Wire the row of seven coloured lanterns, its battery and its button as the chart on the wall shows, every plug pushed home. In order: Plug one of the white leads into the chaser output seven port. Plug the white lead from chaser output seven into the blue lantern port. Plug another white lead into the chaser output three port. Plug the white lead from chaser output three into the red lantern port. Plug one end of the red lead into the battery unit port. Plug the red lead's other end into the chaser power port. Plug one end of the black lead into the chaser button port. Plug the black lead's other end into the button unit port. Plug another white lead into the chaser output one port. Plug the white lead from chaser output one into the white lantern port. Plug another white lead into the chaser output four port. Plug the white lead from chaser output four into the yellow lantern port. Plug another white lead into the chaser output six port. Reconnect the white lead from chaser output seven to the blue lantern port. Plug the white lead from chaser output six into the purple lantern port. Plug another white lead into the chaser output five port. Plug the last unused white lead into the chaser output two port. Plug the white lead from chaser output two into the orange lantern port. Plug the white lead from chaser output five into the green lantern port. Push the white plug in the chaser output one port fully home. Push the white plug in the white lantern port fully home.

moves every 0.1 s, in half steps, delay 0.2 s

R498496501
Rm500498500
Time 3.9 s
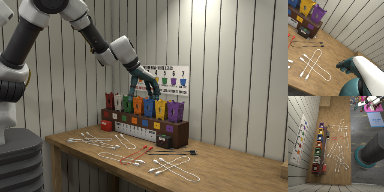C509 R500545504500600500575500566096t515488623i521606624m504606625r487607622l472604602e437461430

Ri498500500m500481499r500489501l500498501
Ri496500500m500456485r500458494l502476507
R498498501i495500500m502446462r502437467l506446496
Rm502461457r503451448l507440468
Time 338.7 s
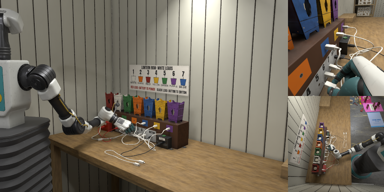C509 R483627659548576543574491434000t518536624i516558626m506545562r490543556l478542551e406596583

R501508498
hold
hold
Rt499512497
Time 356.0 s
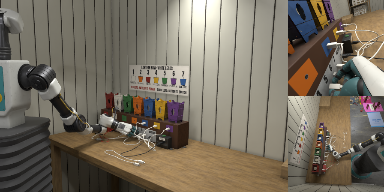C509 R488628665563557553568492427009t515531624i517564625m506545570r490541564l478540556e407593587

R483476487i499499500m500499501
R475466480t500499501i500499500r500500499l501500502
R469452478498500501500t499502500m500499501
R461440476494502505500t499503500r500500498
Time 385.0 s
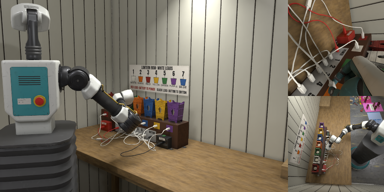C509 R480608668551577538424521562000t517538623i517558626m506545563r490543556l478542551e483584562

R514498510
R512500510
R510500507
hold
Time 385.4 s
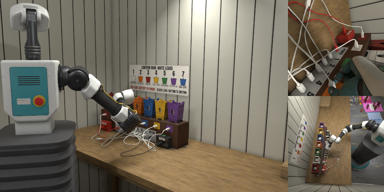C509 R481608669551577538424521562000t517538623i517558627m506545563r490543556l478542551e483583562

hold
R502496501t500517493i503478491
R497496497500500500500t500506498i501492498
Rt500499500i500501500
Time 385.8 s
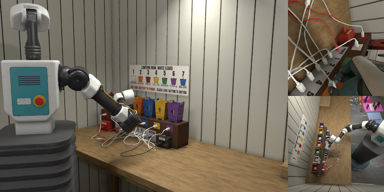C509 R481608669551577538424521562000t518538623i516559627m506545563r490543556l478542551e483583562

R498496499t500497500i500503500
R496494499t500495500i500504499
R493490496t499490500i499507498m500498503r500500503l501498502
R485480487t499494501i499506499m500499504r500499503l500499503
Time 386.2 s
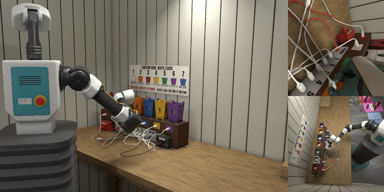C509 R481608669551577537424520562004t517535623i516562627m506545563r490543556l478542551e483583562

R473468480t498497501i499502500m500499507r500498507l501498506
R457460475m500500506r500499504l500499504
R447458474m500500502
R430460475m500500502r500500502l500500502
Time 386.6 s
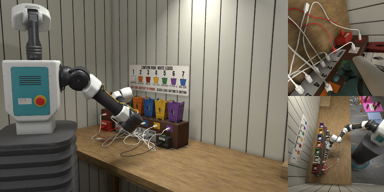C509 R476602666551577538424520562012t515528624i515567626m507544570r490541562l479540556e484583561

R416466480499502502500m500500502
R423482484496510513500r500500502
R439500488492518529500m500500502r500500502l500500501
R460518495491524539500i500499500m500500502
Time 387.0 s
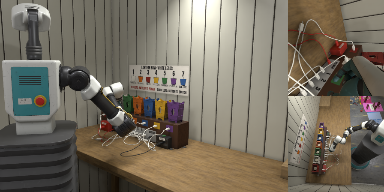C509 R460596661549580536425518564011t515529624i515566626m507544572r490541564l478540558e472591565

R472526496489526545500l501500501
R476530495488528547500r500499501
R474528495487528544500
R472530496487528544500
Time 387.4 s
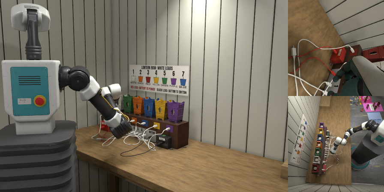C509 R452602660526594521436501577011t515529624i516565626m507543574r490541566l479539559e472591564

R472530496487528546500
R474530495487528546500
R476532495487530546500
R476534495485530544500
